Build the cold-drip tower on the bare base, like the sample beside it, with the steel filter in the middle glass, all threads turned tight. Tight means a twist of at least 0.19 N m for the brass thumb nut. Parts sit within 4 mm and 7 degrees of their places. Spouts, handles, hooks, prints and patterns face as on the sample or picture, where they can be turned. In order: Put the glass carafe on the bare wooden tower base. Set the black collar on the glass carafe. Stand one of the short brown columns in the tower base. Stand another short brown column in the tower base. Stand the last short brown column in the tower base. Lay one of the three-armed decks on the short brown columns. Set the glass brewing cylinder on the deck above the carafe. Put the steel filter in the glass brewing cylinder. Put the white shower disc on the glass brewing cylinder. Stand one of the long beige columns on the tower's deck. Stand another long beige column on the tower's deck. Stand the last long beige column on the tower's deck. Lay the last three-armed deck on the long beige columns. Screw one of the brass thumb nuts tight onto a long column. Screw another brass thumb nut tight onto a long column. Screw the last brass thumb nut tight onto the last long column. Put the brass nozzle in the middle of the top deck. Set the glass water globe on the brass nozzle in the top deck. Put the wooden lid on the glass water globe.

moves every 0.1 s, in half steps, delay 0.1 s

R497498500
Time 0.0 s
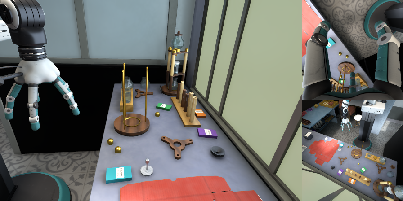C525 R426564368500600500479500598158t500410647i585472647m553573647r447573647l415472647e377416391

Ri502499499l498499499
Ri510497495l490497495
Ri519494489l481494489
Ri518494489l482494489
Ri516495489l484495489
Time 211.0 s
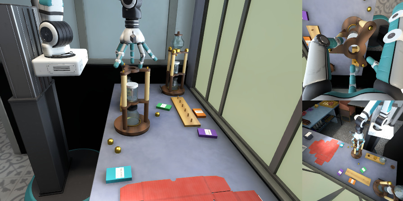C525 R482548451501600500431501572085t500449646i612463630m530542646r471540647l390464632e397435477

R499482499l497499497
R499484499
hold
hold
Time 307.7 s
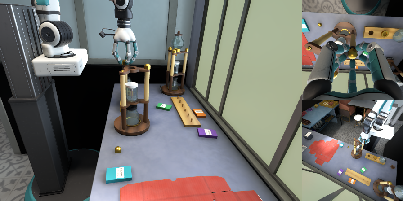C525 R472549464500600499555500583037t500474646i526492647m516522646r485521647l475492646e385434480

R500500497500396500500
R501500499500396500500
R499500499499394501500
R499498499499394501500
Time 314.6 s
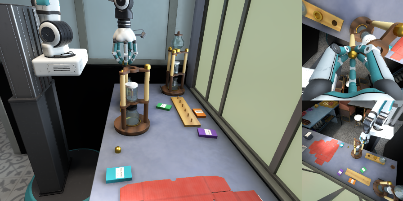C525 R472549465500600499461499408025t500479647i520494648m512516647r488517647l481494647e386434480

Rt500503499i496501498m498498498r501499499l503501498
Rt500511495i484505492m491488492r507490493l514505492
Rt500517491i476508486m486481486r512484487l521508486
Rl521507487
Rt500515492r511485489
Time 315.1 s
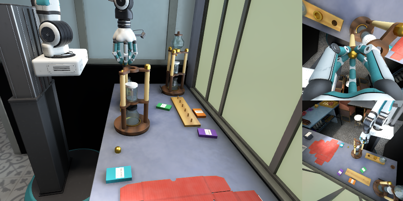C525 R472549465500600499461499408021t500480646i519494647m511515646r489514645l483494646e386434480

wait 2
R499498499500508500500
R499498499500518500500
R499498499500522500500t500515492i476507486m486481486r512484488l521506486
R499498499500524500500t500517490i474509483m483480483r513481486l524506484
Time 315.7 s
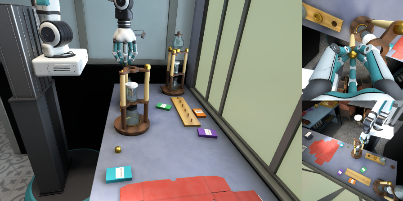C525 R472549465500600499454499411021t500480646i518494647m512514646r490515645l483495646e386434480

R499498499500524500500t500519489i472510481m481478481r514479484l527506482
R499498499500524500500t500520488i471512480m479478480r513477483l528505481
R499498499500522500500m478479480l528504481
R499498499500522500500i472514479m477480480r511476483l528502481
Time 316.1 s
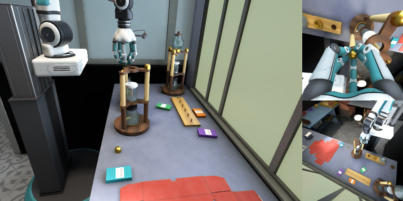C525 R472549465500600499441499419021t500481646i518492646m514513646r493516645l483497646e386434480

hold
R499498499500506500500i473516480m475481480r509475484l529500482
hold
Ri473517480r508475484l529499482
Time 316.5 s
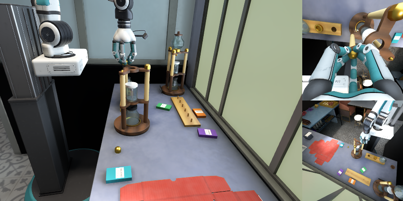C525 R472549465500600499434499425021t500481646i518491646m515512646r493516645l483497646e386434480

Rt500515492i479513486m483483486r507481488l522502487
Rt500505497i492505496m493494496r503493496l508500496
Rt500499500i500499500m501500500r501500500l500501500
Rm500501500r500501500l499500500
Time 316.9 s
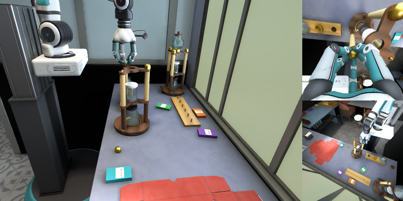C525 R472549465500600499434499425022t500480646i518491647m515513647r493516645l482497646e386434480

Ri501500500
Rt500500499m500501499r499500499l500499499
Rt500497499i502500499m501502499r498502499l498499499
Rt500494500i506500499m502506500r495504500l494496500
Ri507501499m500507500r493504501l493495500
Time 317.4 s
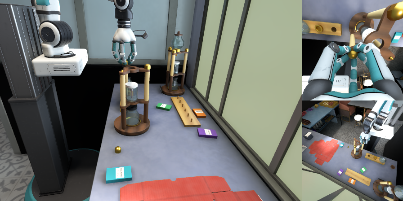C525 R472549465500600499433499426027t500477646i520490647m517515646r491519645l480497646e386434480

Rt500497501i504501500l495496501
Rm499503500r497501501
Rt500501500m499501500l500499500
Ri500501500
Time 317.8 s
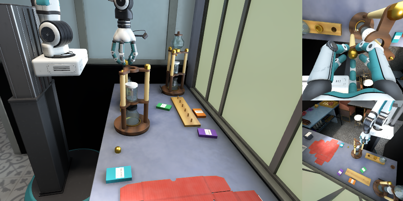C525 R472549465500600499433499426037t500474646i526492646m516521646r485522646l475492646e386434480

Rr499500500
hold
R500498497t500501500i499501500m499499500r500499500
R500494497t500502499i497501499m498498499r502497499l503501499
R499490499t500507497i490503496m494492496r506491496l509503496
R499482499t500499500i500499500m500501500r499500500l499500500
R500474500t500503499i495501498m497496498r503496498l504501498
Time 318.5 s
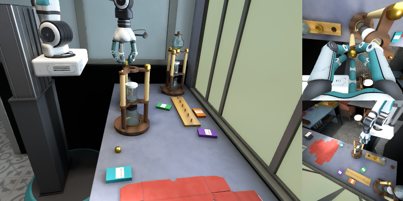C525 R471548465500600499433499426027t500478645i521493645m513517644r488517645l479493644e385434481

R500468500t500497502i504499502m502504502r497504502l496499502
R499468499m502502502l498499502
R499478499
hold
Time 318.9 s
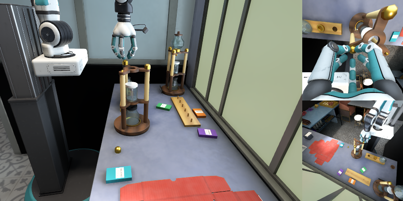C525 R472542465500600499433499426031t500476646i522493646m514519646r486519645l477493645e382434481

hold
hold
hold
R499484496500496500500t500498500i502499500m501502500r499502500l498500500
R499470493500490500500t500497500i503499500
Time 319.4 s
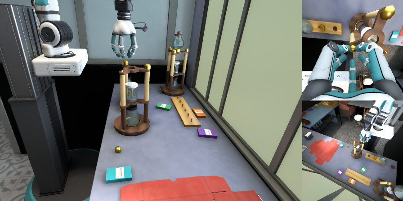C525 R472541465500600499433499425034t500475646i524492646m515520647r485520646l476492647e381434481

R500462482500482500500m501502500l498499500
R500466467500478500500
R500480452500472500500
R499498442501468501500
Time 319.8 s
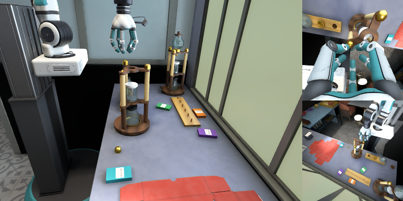C525 R472534460500600499444499417038t500472646i526492646m516522647r484522646l474491647e380434482

R499512431501460501500
R501520424500452500500
R498522421500446500500
R500522422500444500500
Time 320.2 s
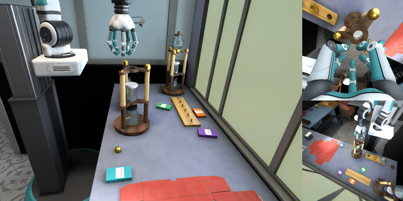C525 R471537445500600500473500404038t500472646i527491646m516522647r484522646l474491647e386434480

R501520424499444499500
R500522425499442499500
R500520425499440499500
R498522426499440501500
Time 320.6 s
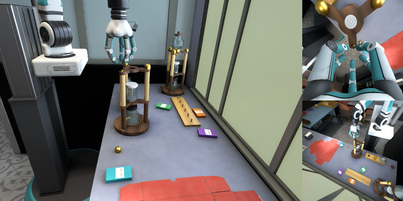C525 R472541429500600501515500401038t500472646i527491646m516522647r484522646l474491647e394435475

R497524425499440501500
R498530423500438500500
R500540425499438499500
R499552431499438499500
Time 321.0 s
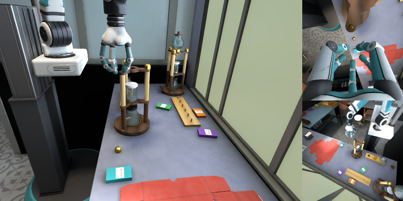C525 R471547413500600501556501417038t500472646i527491646m516522647r484522646l474491647e403437467

R499568439500438500500
R500584449499440499500
R499604466497450500500
R498616483497460500500
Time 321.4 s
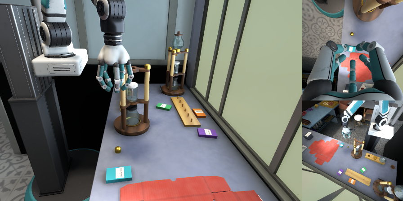C525 R472564400500600501586500449038t500472646i527491646m516522647r484522646l474491647e413442455

R499624496500476500500
R499626501
R500624503
R500618503
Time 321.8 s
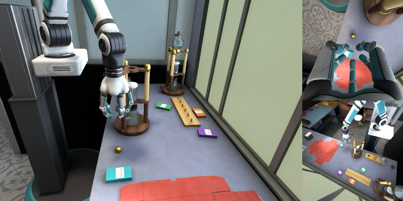C525 R471591399499600501593501463038t500472646i527491646m516522647r484522646l474491647e425452443

R497602503
R497584503
R499560501
R499538501499500499500
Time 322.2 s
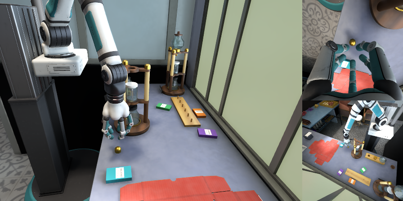C525 R471612399500600501593501462038t500472646i527491646m516522647r484522646l474491647e434463435

R499516501
hold
hold
hold
hold
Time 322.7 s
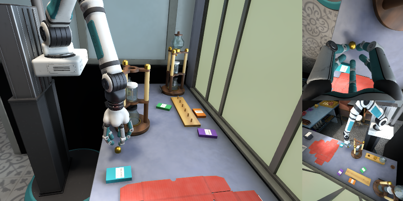C525 R472615399500600500593500462038t500472646i527491646m516522647r484522646l474491647e435464434

R497498503
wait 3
R497506503
R497518503
R499530501
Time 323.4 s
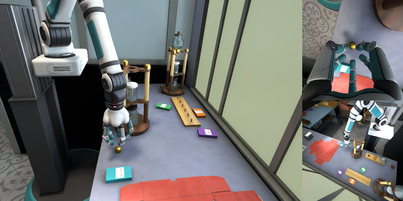C525 R471616399500600501593500462038t500472646i527491646m516522647r484522646l474491647e435465433

R500536500
R499540501
R499538501497500500500
R497530500
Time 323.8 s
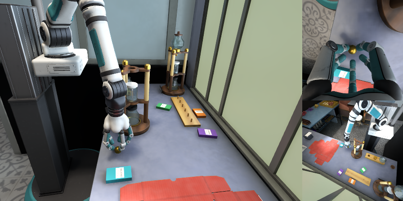C525 R471625399500600500593500462038t500472646i527491646m516522647r484522646l474491647e439471430

R499518501
R499508501
hold
hold
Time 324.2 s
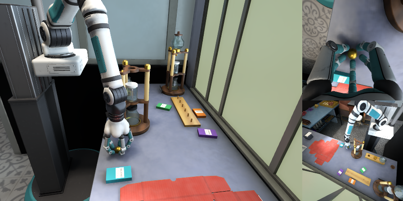C525 R471628399500600499593500462038t500472646i527491646m516522647r484522646l474491647e440474429

hold
R497498500t500503500i497501500m498497500r501498500l503501500
R497500500t500505500i496501500m497496500r502497500l505502500
Ri496501500m497496500
Rt500505500i496501500m497495500r502497500l505502500
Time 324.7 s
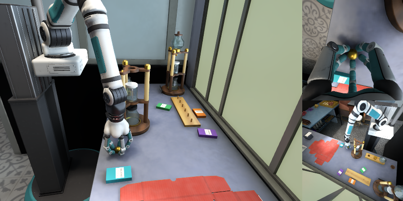C525 R471629399500600499593500462032t500476646i524492646m514519647r486520646l478492647e440474429

Rt500505500i496501500m497495500r502497500l505502500
Rt500505500i496501500m497495500r502497500l505502500
Rt500501500i496502500m498497499r502496500l505502500
Rt500499499i495502500m499499499r502496500l501500499
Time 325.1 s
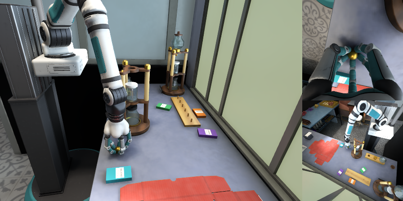C525 R471629399500600499593500462025t500480647i520493647m512516648r488517647l481494648e440474429

Rt500502499i499501499m497497498r500499499l503501498
Rt500507497i494502496m494492495r504495496l509503495
R499496501t500511496i489504493m491487493r507491494l514505493
R499482501500496500500t500512495i485504492m489485491r509488493l517506491
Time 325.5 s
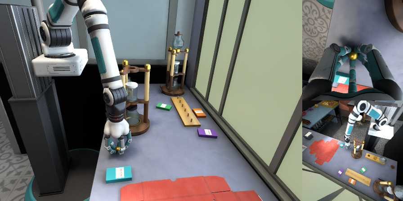C525 R471629399500600499593500462023t500481646i519494646m511516647r488516646l482494647e440474429

R499464501500490500500
R499440501500476500500t500511494
R499420501500462500500i487505493m490486491l516505491
R499406501500448500500
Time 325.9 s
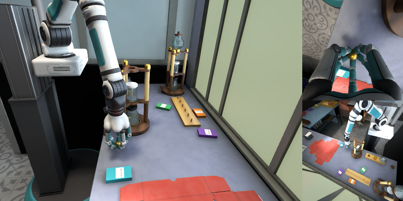C525 R471617399500600499598500478022t500481646i518494646m511515647r489516646l482495647e435465434

R499400501500438500500
R497402500500434500500
R497408500500432500500
R499416501501430501500
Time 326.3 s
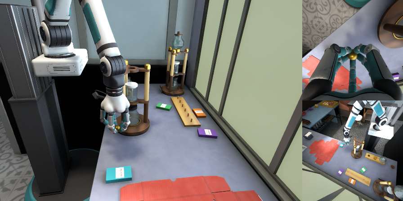C525 R471597399501600499597500526022t500481646i518494646m511515647r489516646l482495647e426453442

R500418500501430501500
R500420500500432500500
R499422501500432500500
R498424507500432500500
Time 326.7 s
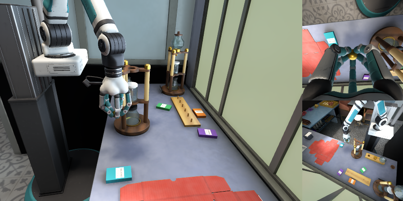C525 R471582399500600500576500565022t500481646i518494646m511515647r489516646l482495647e420447448

R499424511500430500500r507488492
R500426518500430500500
R500428524500432500500
R500430533501432501500
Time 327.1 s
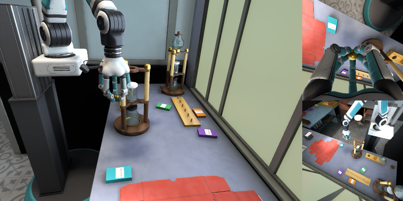C525 R471564403501600499528500596022t500481646i518494646m511515647r489516646l482495647e411441458

R501432543501432501500
R502438552501432499500
R501442561501432499500
R502444571500432500500
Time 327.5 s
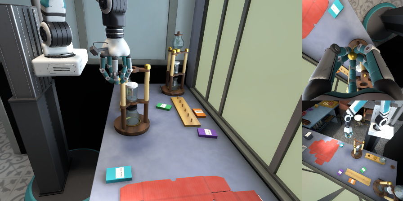C525 R472551413501600500478500598022t500481646i518494646m511515647r489516646l482495647e402437468

R503448575500434500500
R503454572501444501500
R501462564501456501500
R502484550501468499500
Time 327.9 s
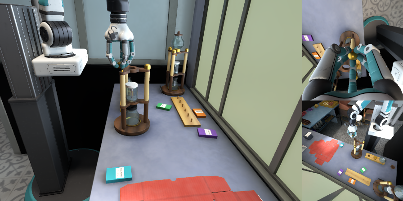C525 R472542427500600500443500582022t500481646i518494646m511515647r489516646l482495647e396435474

R501504534501478499500
R500520518501486501500
R500526506501492501500
R500518500i488505493m491485491r506487493l516504491
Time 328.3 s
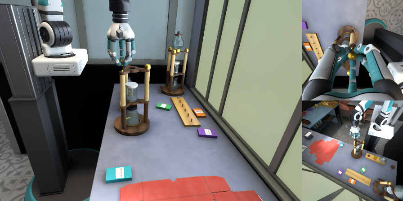C525 R473544434500600500431500572022t500481646i518494646m511515647r489516646l482495647e394435476

R499506499501500499500
hold
hold
hold
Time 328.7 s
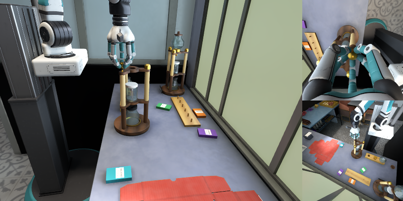C525 R473545434500600501431499572022t500481646i518494646m511515647r488516646l482494647e394435476

hold
hold
R500500497
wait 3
R499500501
R499504501
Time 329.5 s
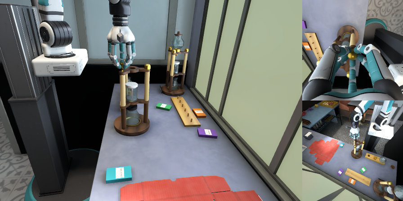C525 R473546433500600501431499572022t500481646i518494646m511515647r488516646l482494647e394435476

R500508500
R500508500
R499506499
R497506500i487504493m492485491r507488493l516506491
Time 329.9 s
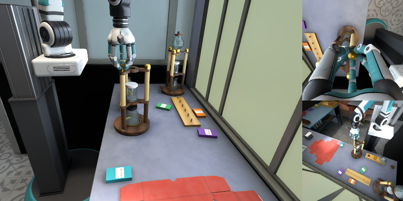C525 R473547434500600501431499572022t500481646i518494646m511515647r488516646l482494647e395435475

R497508500
R500508500
hold
R500498500
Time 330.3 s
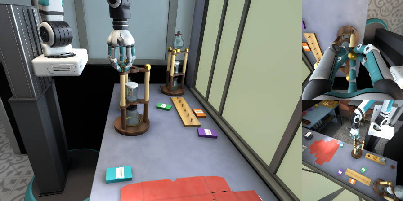C525 R473549433500600501431499572022t500481646i518494646m511515647r489516645l483495647e396435475

hold
hold
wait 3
R500500500500544500500t500513493i485506491m489484489r507486491l518505489
R500500500499588501500t500515492i482507489m487481487r509483489l521506487
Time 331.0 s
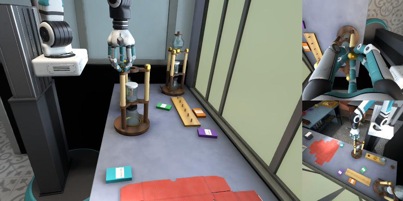C525 R473549433500600501440499580022t500481646i518493646m512514647r489516645l483495647e396435475

R500498500499606501500
R500498497500606500500
R500498497500608500500
R500498497500608500500
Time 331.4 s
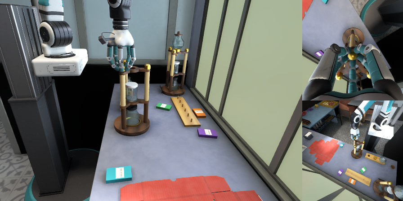C525 R473549433500600501504499600021t500481646i518493646m512514647r489516645l483495646e396435475

R500498497500608500500
R499498499500608500500
R499498499501608501500
R499498499501608501500
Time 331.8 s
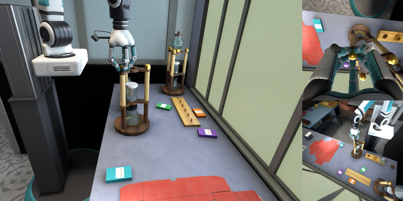C525 R473549433500600500580500560021t500481646i517493646m512514647r489516645l483495646e396435475

R499498499500608500500
R499498499500606500500
R497498497500606500500i482508489m486482487r508483490l521504488
R497498497501608501500
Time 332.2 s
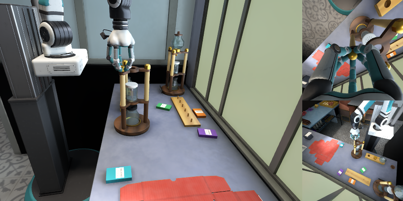C525 R473549433500600500599500485021t500481646i518493646m512514647r489516645l483495646e395435475

R499498499501608501500
R497498500500608500500
R497498500500608500500
R497498500500608500500
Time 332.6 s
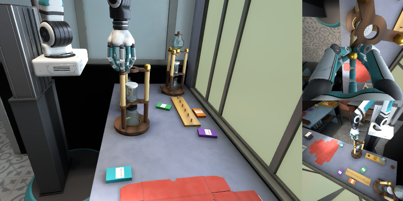C525 R473549433500600500566500425021t500481646i518494646m511515647r489515645l483494646e395435475

R497498500501608501500
R497498500500608500500
R497498500500608500500
R497498500501608499500
